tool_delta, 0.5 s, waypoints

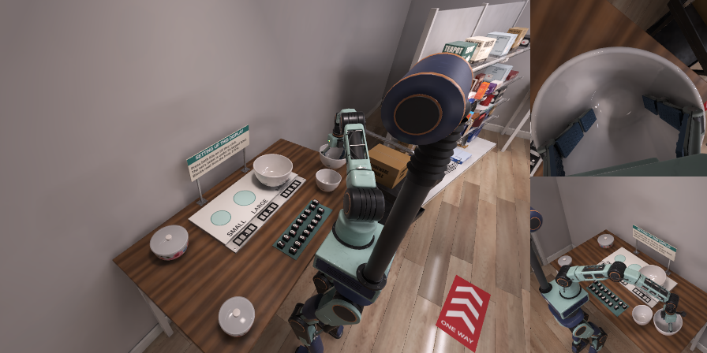R 417 872 1252, 0 100 0, 97 0 24, 121. Base. Camera 944, 0 62 78, 100 -1 0

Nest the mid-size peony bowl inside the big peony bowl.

R491397435500500500512 B500500500
